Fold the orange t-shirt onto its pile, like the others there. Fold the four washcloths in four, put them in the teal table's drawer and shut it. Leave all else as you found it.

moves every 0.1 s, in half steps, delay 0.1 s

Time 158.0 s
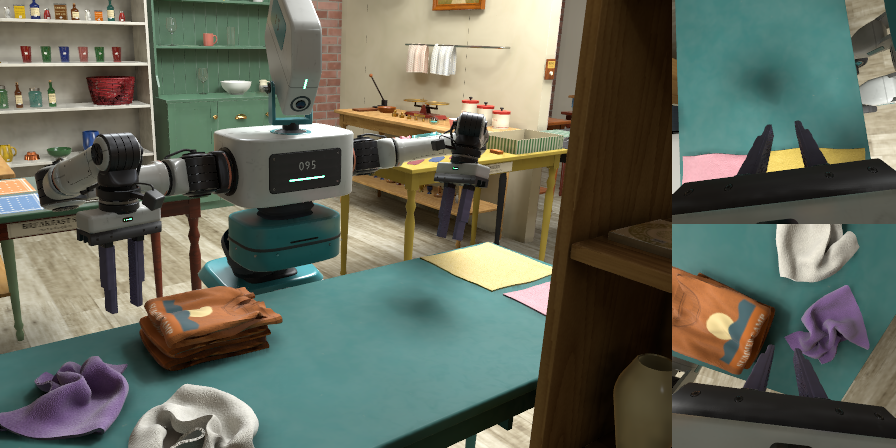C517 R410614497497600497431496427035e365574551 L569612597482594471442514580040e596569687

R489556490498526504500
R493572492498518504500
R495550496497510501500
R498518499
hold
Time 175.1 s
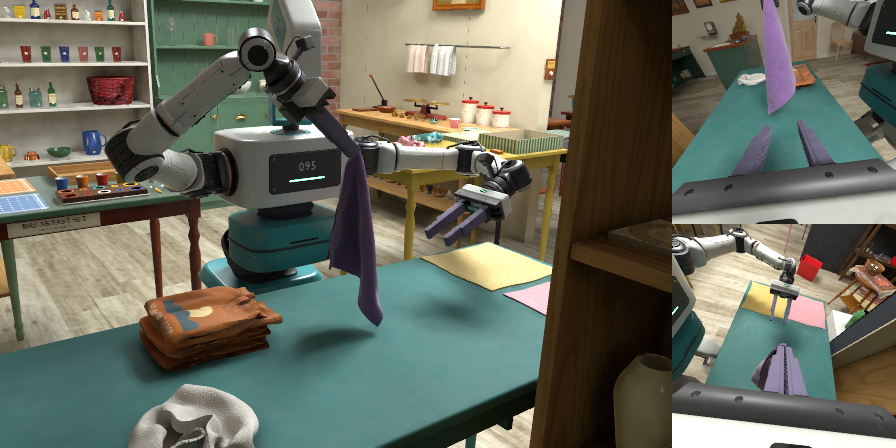C517 R510553545564571530555485418002e409553533 L558605578425543450445500583050e597581686

R504496495471508506500
R505498494471508506500
R506500492471508506500
R504498491471508506500
R504498491469506505500
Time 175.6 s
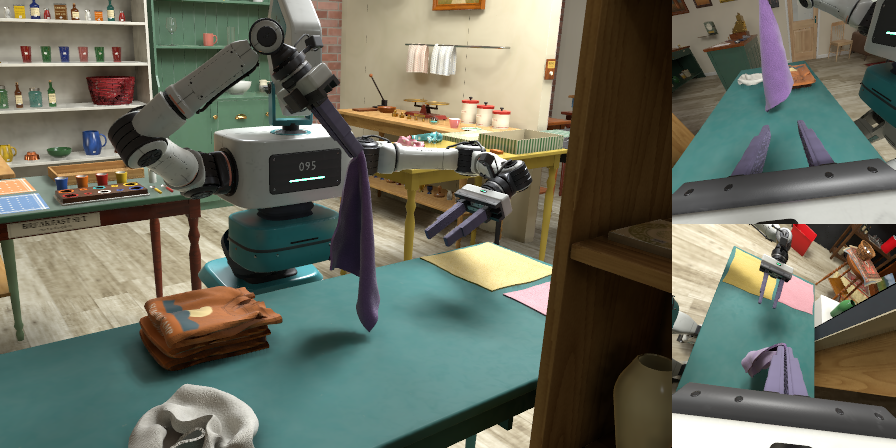C517 R511553544562578505550465421002e410547535 L558605578425543450445500583050e597581686

R506498492469506505500
R506498492469508505500
R504498491471510506500
R504498491472512506500
R504498491474516507500
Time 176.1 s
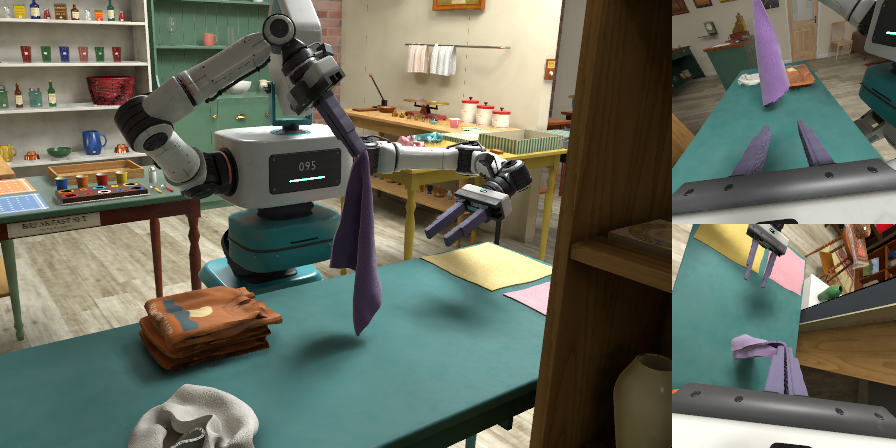C517 R512552541558579478546446430002e412540538 L558605578425543450445500583050e597581686

R506500492476518508500
R506500492476518508500
R505498489476518508500
R505498489476518508500
R506498492473518509500
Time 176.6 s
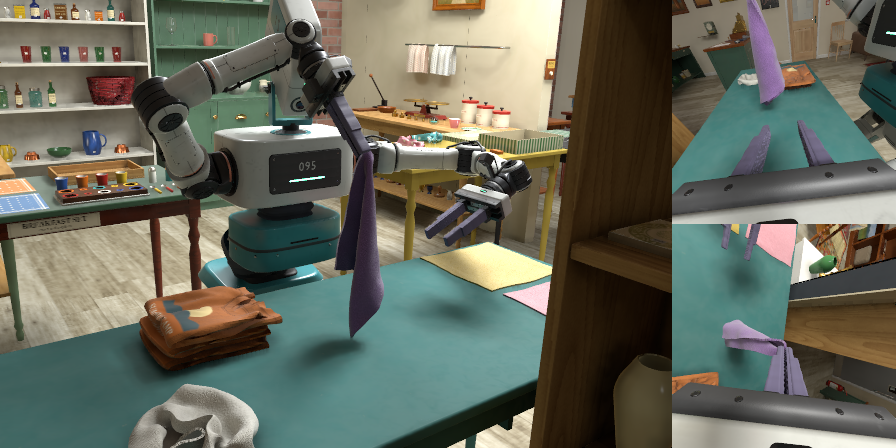C517 R514552539546574452540434436002e419532543 L558605578425543450445500583050e597581686

R506498492473518509500e535466528
R507498490476518508500e535468528
R507498490479516507500
R504500495485510504500
hold
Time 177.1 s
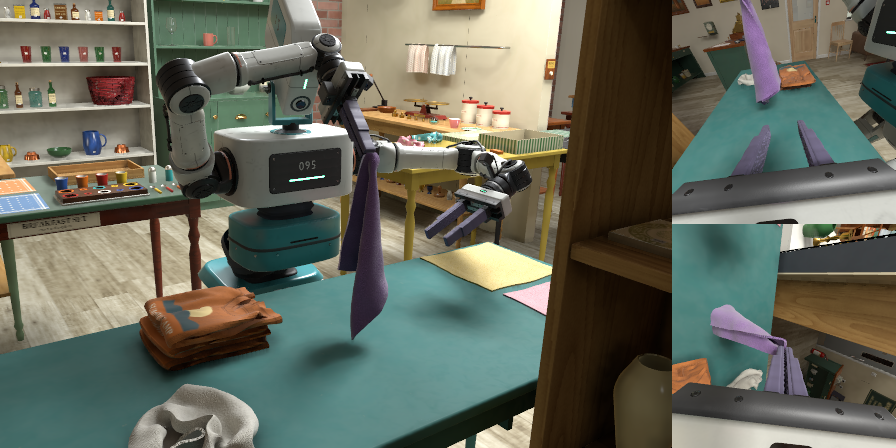C517 R516552536531564430536424446002e428524550 L558605578425543450445500583050e597581686

hold
hold
hold
hold
hold
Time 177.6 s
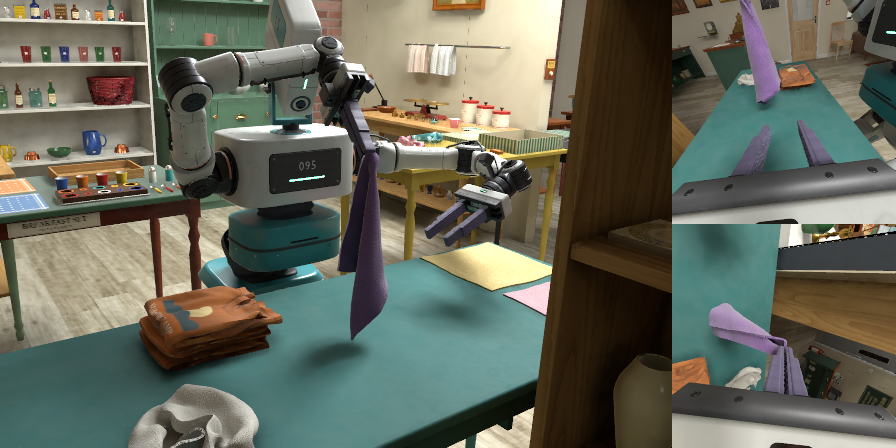C517 R516552536531563429536423447002e429523551 L558605578425543450445500583050e597581686

hold
hold
hold
hold
hold
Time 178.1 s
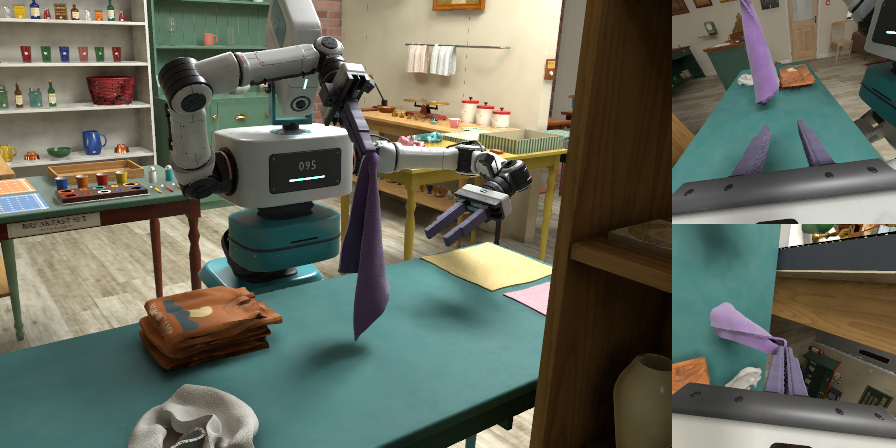C517 R516552536531563429536423447002e429523551 L558605578425543450445500583050e597581686

hold
hold
hold
hold
hold
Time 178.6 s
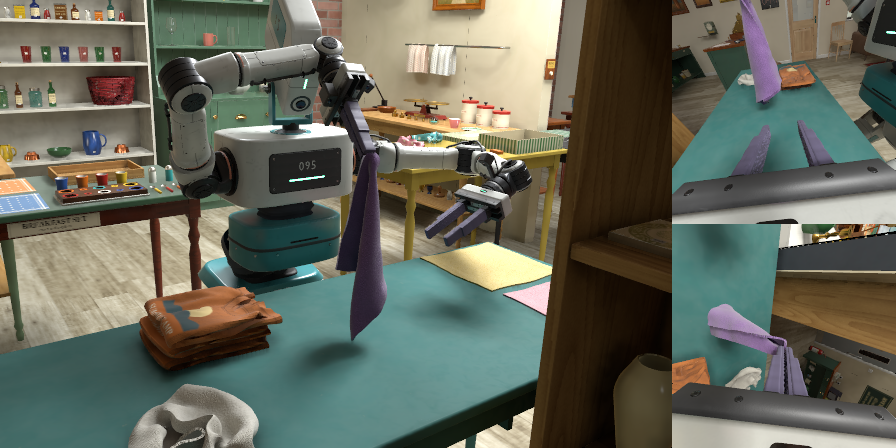C517 R516552536531563429536423447002e429523551 L558605578425543450445500583050e597581686

hold
hold
hold
hold
hold
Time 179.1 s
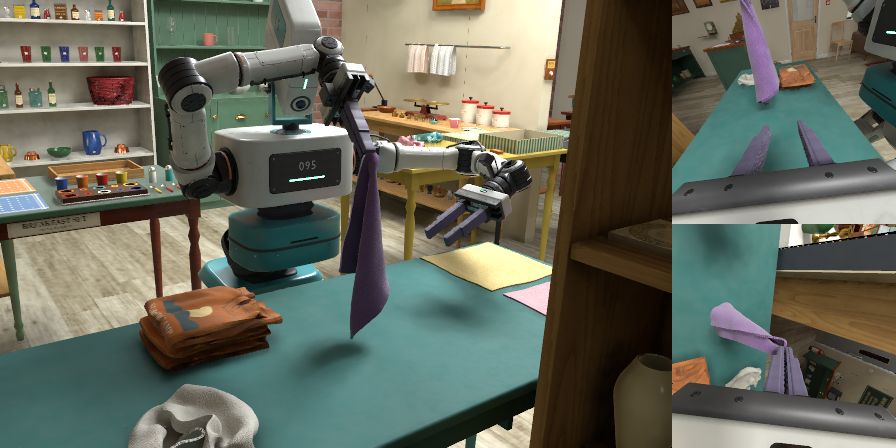C517 R516552536531563429536423447002e429523551 L558605578425543450445500583050e597581686

hold
hold
hold
hold
hold
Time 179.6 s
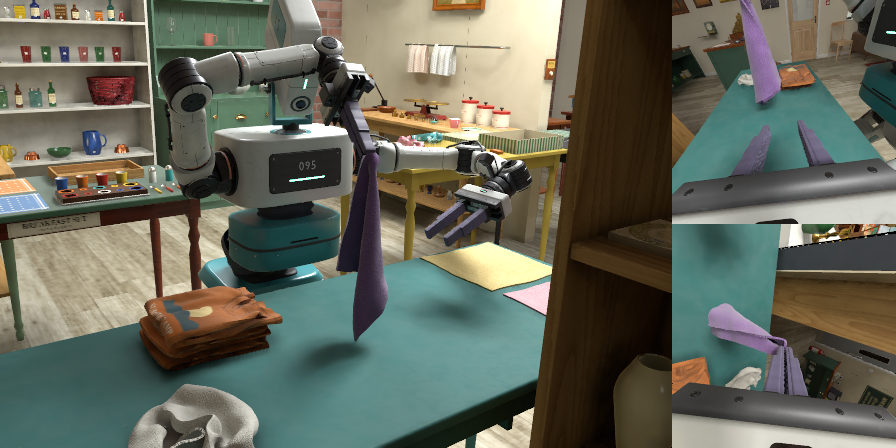C517 R516552536531563429536423447002e429523551 L558605578425543450445500583050e597581686

hold
hold
hold
hold
hold
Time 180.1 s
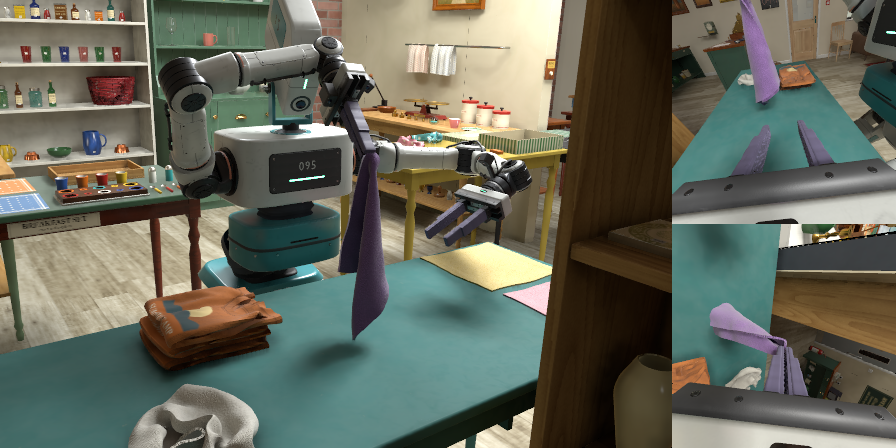C517 R516552536531563429536423447002e429523551 L558605578425543450445500583050e597581686

hold
hold
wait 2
R498500499509508491500
R497500501516516481500
R496500503520520477500
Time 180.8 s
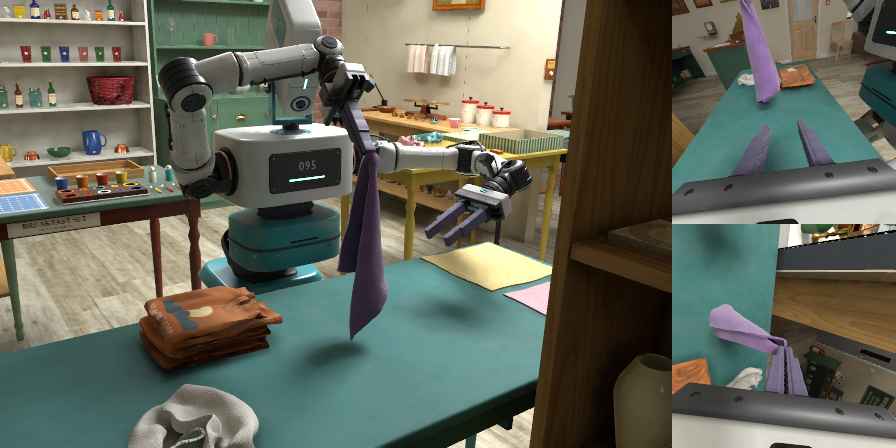C517 R516552536531565430533424444002e429523551 L558605578425543450445500583050e597581686

R496502503520518477500
R496502500519518478500
R496500500520520477500
R496500503520520477500
R496500503519520478500
